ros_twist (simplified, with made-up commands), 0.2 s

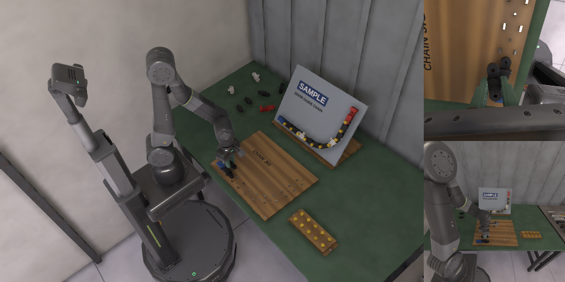R 284 -184 74, 1 1 -100, -98 -22 -1, 21. Base. Camera -204 -1047 1393, 29 59 -76, 80 -59 -15

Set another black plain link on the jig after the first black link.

twist: {linear: {x: -0.066, y: -0.152, z: -0.038}, angular: {x: -0.02, y: 0.00, z: -0.72}}
gripper: {position: 0.012}
cmd_vel: {linear: {x: 0.000, y: 0.000}, angular: {z: 0.00}}
